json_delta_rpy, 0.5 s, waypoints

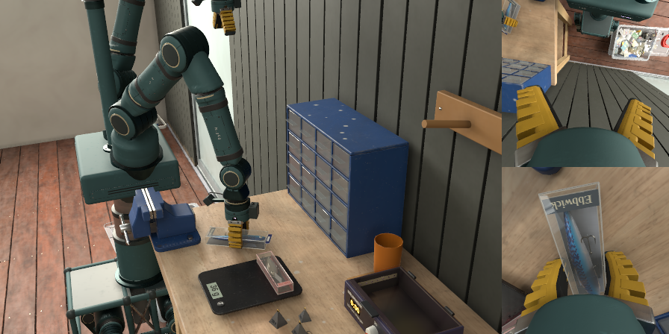R 267 -517 18, 0 0 -100, 52 85 0, 50. L 387 -72 490, 0 0 -100, 0 100 0, 87. Camera -93 -1749 823, 28 86 -42, 94 -33 -4

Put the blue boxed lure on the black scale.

{"right": {"position": {"x": -0.1, "y": 0.1, "z": 10.9}, "grip": 0.45}, "left": {"position": {"x": -0.1, "y": 0.1, "z": 0.1}}}
